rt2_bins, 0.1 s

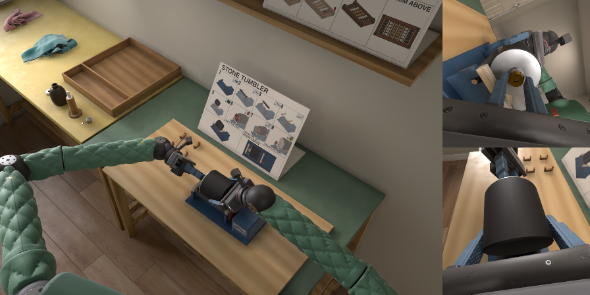R 703 123 107, 21 77 -60, 98 -15 16, 96. L 718 217 107, -16 -99 0, -56 9 82, 28. Base. Camera -13 -311 1248, 57 35 -74, 52 -86 0

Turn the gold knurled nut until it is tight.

0 128 128 128 128 128 128 53 128 128 128 135 167 129 191 128 128 128
